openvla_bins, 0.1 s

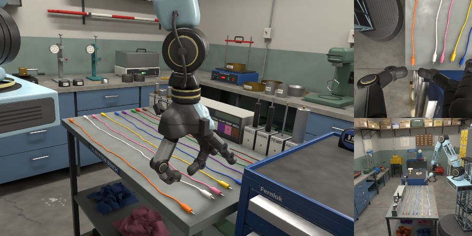R 16 130 614, -1 94 33, 78 -20 59, 22, tips 0 -24 158, 30 125 157, 0 21 160, -30 125 157. Base. Camera 1242, 6 -95 -29

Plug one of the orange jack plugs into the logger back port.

127 131 130 128 128 128 38 128 128 128 128 128 128 128 128 128 128 128 128 128 128 128
